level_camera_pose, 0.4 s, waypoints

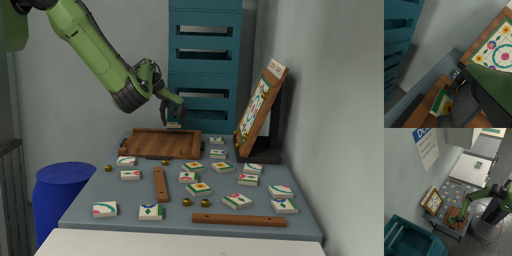R -56 381 1403, 2 100 -1, 100 -2 8, 30, tips 16 16 124, 15 77 125, 6 45 62, -10 43 56. Base. Camera 1283, 1 27 96, 100 -3 0
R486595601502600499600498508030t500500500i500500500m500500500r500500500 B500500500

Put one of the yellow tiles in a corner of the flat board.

R492597601504600501600496498015t501522495i502478495
